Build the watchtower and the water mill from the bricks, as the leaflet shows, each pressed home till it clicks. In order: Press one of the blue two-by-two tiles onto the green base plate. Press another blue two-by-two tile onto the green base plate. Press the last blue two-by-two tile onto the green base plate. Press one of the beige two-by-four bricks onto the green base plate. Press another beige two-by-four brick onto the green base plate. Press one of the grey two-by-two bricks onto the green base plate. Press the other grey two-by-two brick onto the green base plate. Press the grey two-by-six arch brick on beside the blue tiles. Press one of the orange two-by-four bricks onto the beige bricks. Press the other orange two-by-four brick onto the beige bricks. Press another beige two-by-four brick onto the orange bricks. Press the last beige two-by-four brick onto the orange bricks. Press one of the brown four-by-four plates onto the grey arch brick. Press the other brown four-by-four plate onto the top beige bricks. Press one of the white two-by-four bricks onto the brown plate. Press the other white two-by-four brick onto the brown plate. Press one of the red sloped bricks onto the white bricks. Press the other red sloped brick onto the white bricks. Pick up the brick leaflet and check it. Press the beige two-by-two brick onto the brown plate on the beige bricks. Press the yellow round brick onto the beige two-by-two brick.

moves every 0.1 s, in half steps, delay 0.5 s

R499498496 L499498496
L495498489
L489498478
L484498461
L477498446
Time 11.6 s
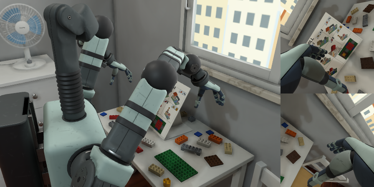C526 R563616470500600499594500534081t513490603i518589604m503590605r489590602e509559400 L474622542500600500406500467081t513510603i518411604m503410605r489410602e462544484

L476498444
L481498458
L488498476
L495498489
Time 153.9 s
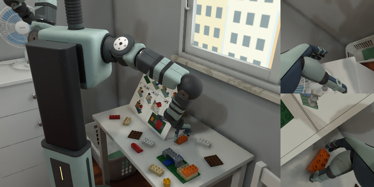C526 R549692519500600500579500561072t513498605i520582606m505583605r491534555e541592456 L359581610500600499458499409081t513510603i518411604m503410605r489410602e394501568

Rt500505500m500495500
R497502499i500497500m500496500
R498502501t500504500i500497500m500496500
Rt500504500i500497500m500495500
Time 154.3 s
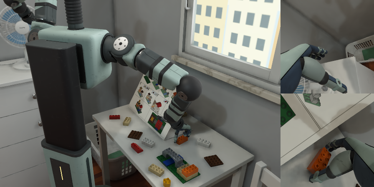C526 R549692519500600500579500561074t513496605i520583606m505583605r492534556e540592456 L359581610500600499458499409081t513510603i518411604m503410605r489410602e394501568

Rt500504500i500497500m500495500
Rt500501500i500497500m500500499
Rt500499500i500497500m500501500
Ri500497500
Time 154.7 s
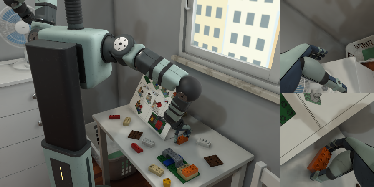C526 R549693519500600500579500561064t513501605i520579606m505578606r492534556e540593455 L359581610500600499458499409081t513510603i518411604m503410605r489410602e394501568

Rt500508500i500499500m500496500r500500499
R499494496t500517500i500496500m500492499r500500497
R498484486t501524498i499492500m500489498
R497472471t501521499i499491500
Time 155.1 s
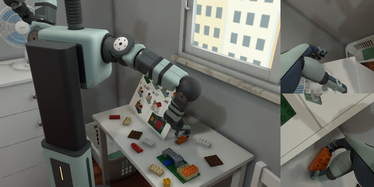C526 R549693519500600500579500561062t513501605i520576606m505576605r492534556e540593455 L359581610500600499458499409081t513510603i518411604m503410605r489410602e394501568

R493466444500502500500t501521498i499489500m500488498r500500498
R490466419500504500500m500488499r500500498
R489466403500506500500r500500498
R489464397500506500500r500500498
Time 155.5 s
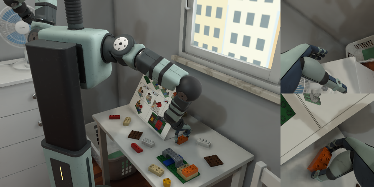C526 R549691518500600500579500561059t513504605i520576605m505575605r492534554e541591456 L359581610500600499458499409081t513510603i518411604m503410605r489410602e394501568

R489464397500506500500
R490464394500506500500r500500498
R490466394502506499500
R490472394502506499500r500501498
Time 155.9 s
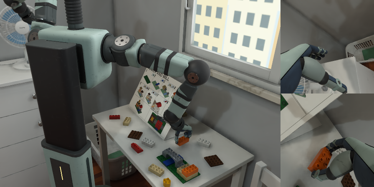C526 R548684503500600500580500559058t513504605i520575605m505575605r492534551e550577464 L359581610500600499458499409081t513510603i518411604m503410605r489410602e394501568

R490496400500506500500
R491522417
R493538452500504500500
R497540484r500501499
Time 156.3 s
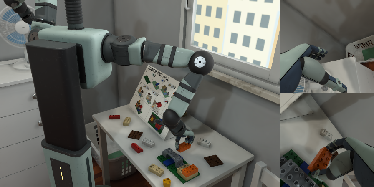C526 R545676481499600501583501556058t513504605i520575605m505575605r492534549e552574469 L359581610500600499458499409081t513510603i518411604m503410605r489410602e394501568

R499526498
hold
hold
hold
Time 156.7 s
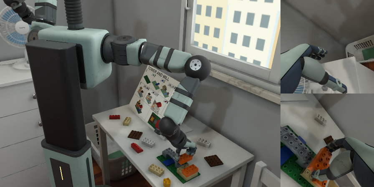C526 R543679464499600501585501553058t513504605i520575605m505575605r492535548e545576457 L359581609500600500458500409081t513510603i518411604m503410605r489410602e394501568

R499502498
R501506497499498498500
R504506499
R504506499
